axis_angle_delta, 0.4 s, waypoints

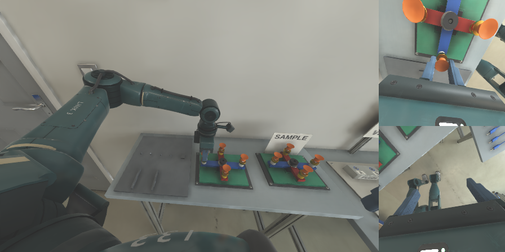R 331 -280 258, 0 0 -100, 0 -100 0, 110. L 447 123 91, -2 -1 -100, -94 -33 2, 29. Base. Camera 108 36 504, 72 33 -61, 42 -91 0

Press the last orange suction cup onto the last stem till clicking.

right position: 0.0 0.0 0.0
left position: 0.0 0.0 -0.2; gripper: 1.9
base: 0.0 0.0 0.0
